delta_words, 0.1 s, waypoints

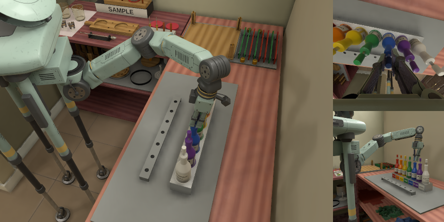R 81 737 614, -17 99 3, -14 0 -99, 14. Base. Camera 981, -3 74 67, 100 4 0

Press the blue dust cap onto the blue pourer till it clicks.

R up 2 tipaway 0 close 14 B501500500
